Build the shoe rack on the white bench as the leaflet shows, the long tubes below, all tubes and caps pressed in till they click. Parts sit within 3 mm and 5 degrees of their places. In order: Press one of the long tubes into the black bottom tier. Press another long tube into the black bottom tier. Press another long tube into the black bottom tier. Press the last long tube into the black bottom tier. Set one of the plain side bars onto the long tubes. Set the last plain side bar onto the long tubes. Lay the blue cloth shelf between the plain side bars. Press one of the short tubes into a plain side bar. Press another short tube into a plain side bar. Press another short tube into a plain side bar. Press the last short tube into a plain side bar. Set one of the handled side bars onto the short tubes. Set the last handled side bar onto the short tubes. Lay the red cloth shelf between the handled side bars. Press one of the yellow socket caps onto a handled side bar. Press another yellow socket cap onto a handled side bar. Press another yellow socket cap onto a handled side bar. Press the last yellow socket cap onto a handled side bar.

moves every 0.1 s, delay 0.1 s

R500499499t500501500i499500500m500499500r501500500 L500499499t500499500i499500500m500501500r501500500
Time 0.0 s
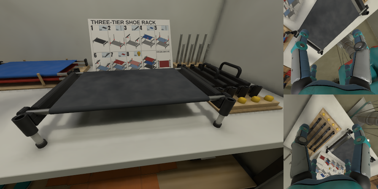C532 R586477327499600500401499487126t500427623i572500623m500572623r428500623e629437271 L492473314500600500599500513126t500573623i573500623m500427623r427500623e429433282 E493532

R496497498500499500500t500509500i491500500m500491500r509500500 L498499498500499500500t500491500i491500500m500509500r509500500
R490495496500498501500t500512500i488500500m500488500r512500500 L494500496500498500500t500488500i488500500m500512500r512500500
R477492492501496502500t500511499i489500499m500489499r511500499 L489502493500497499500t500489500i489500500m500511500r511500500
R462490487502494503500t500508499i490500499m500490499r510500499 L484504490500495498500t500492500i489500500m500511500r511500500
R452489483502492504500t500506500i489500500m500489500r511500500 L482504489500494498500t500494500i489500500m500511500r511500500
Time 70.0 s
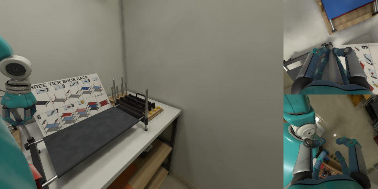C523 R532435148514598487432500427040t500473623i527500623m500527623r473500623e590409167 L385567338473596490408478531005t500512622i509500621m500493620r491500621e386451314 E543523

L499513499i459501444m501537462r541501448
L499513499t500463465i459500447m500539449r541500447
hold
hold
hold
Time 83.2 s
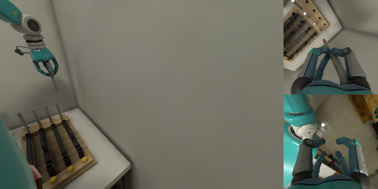C523 R532435148514598487432500427040t500473623i527500623m500527623r473500623e590409167 L387530389495596527423479561006t500512622i511500622m500492621r492500621e386446311 E543523

L532507482499515501500
L523508487499511500500
L513505493499506500500i466501470m500528477r529501475
hold
hold
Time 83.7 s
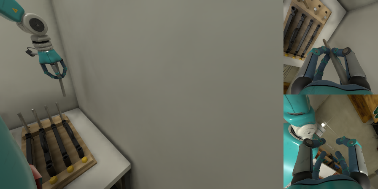C523 R532435148514598487432500427040t500473623i527500623m500527623r473500623e590409167 L402533381499596526440478577006t500512622i511500622m500492621r492500621e386443308 E543523

hold
hold
hold
L499500500t500473479i466501470m500527478r529501475
Li466501470r529501475
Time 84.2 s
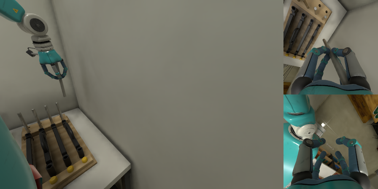C523 R532435148514598487432500427040t500473623i527500623m500527623r473500623e590409167 L402533381499597526440479577006t500512622i511500622m500492621r492500621e386443308 E543523

Li466501470r529501475
Li466501470r529501475
Li466501470r529501476
Li466501470r529501476 B499500500
Li466501470r529502476 B491500495
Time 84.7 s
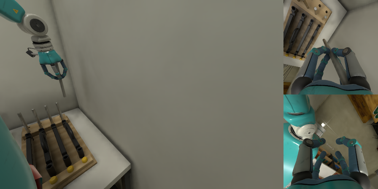C523 R532435148514598487432500427040t500473623i527500623m500527623r473500623e590409166 L402533381499597526440479577006t500512622i511500622m500492621r492500621e385443308 E543523

Li466501470r529502476 B476500487
Li466501470r529502476 B464500484
Li466502470m501527479r529502476 B460498485
Li466502470r529502476 B466498485
Lt500473478i466502470r529502476 B478498485
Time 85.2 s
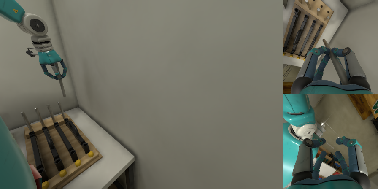C523 R531435148514598487432500427040t500473623i527500623m500527623r473500623e591409167 L402533381500597526440479577006t500512622i511500622m500492621r492500621e386443308 E543523

Li466502470r529502476 B491498493
Li466502470r529502476 B494499499
Li465502469r529502475 B489499499
Li465502469r529502475 B483499499
Li465502469m501527478r529502475 B478499500
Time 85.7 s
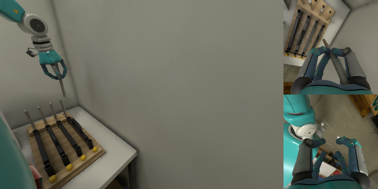C523 R532435148514598486432499427040t500473623i527500623m500527623r473500623e589409165 L402534381499597526440479577006t500511622i511500622m500492621r492500621e384443307 E543523

Li465502469r529502476 B472499500
Li465502469r529502476 B466499501
Li465502469r529502476 B462499501
Li465502469r529502476 B457499502
Li465502469m501527479r529502476 B451499502
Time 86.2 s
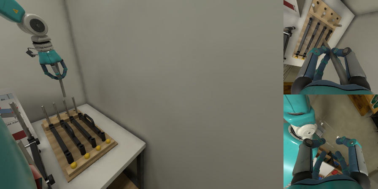C523 R532435148514598486432500427040t500473623i527500623m500527623r473500623e588409164 L402534381499597526440479577006t500511622i511500622m500492621r492500621e383443305 E543523

Li465502469m501527479r529502476 B447499502
Li465502469m501527479r529502476 B443499501
Li465502469m501527479r529502476 B439499501
Lt500472477i465502468m501527479r529502476 B436499501
Li465502468m501527479r529502476 B434499501
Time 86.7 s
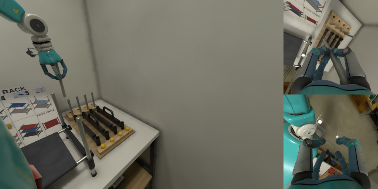C523 R532435148514598486432500427040t500473623i527500623m500527623r473500623e590409166 L402533381499597526440479577006t500511622i511500622m500492621r492500621e385443308 E543523

Li465502468m501527479r529502476 B432500501
Li465502468m501527479r529502476 B429500501
Li465502468m501527479r529502476 B428500502
Li465502468m501527479r529502476 B427500503
Li465502468m501527479r529502476 B428500503
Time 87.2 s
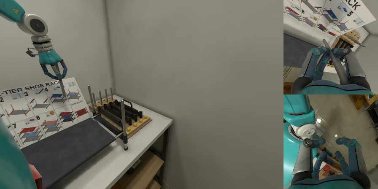C523 R532435148514598487432500427040t500473623i527500623m500527623r473500623e587409164 L402533381499597526440479577005t500511622i511500622m500492621r492500621e383443305 E543523

Li465502468m501526479r529502476 B428500503
Li465502468m501526479r529502476 B427499503
Li465502468r529502476 B429500503
Li465502468r529502476 B431500501
Li465502468r529502476 B433500501
